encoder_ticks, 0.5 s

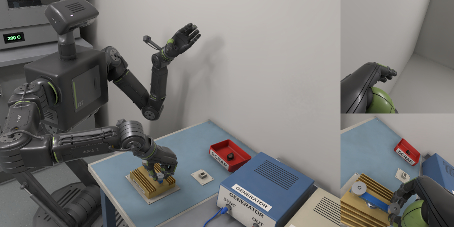R joints 97 52 -89 90 108 -62 -24, 532 -199 69, 0 -1 -100, 51 86 -1, 16, tips 15 31 124, 24 63 125, 6 62 125, -9 40 61, -21 40 55. L joints 35 15 2 138 32 -36 69, 418 144 393, 44 -83 33, -49 -53 -69, 96, tips 15 12 123, 21 -106 124, 4 -106 125, -13 -107 122, -28 -104 102. Torso joints 295. Base. Camera 861 -874 756, -35 78 -52, 90 44 5
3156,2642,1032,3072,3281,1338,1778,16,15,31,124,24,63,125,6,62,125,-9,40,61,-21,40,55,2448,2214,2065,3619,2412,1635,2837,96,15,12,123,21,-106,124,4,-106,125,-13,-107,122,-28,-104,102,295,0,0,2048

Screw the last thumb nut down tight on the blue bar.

3258,2652,916,3251,2930,1352,2510,2,18,50,118,22,53,122,6,51,121,-9,41,57,-21,41,51,2452,2213,2066,3619,2412,1633,2838,96,15,12,123,21,-106,124,4,-106,125,-13,-107,122,-28,-104,102,294,0,0,2048
